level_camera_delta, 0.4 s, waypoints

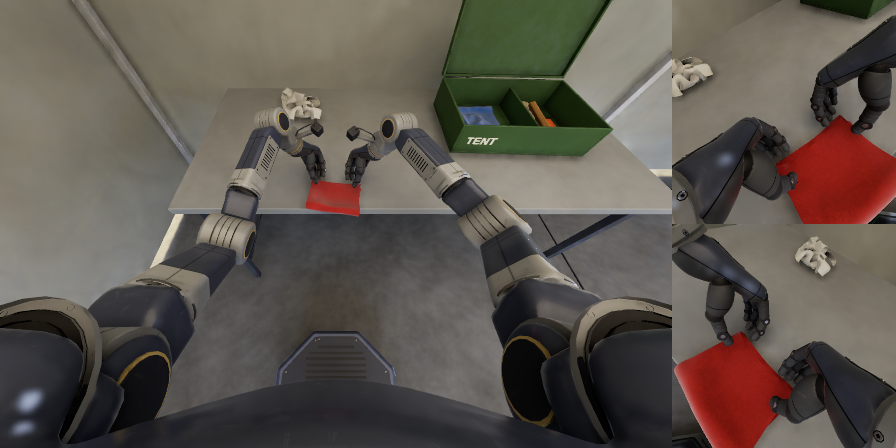R 53 543 522, -24 91 -33, -31 25 92, 32, tips 15 24 124, 21 70 125, 4 71 125, -13 71 122, -27 73 110. L -58 544 538, 24 91 -34, -31 -26 -91, 32, tips 15 -23 124, 21 -70 125, 4 -71 125, -13 -71 122, -28 -73 109. Base. Head 0 57. Camera 583, 0 84 54, 100 0 0

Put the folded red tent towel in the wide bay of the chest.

R499468504500500500504t500499500i500501500m500501500r500501500l500501500 L500469504500500500504t500501500i500498500m500499500r500499500l500499500 B500500500 E501500
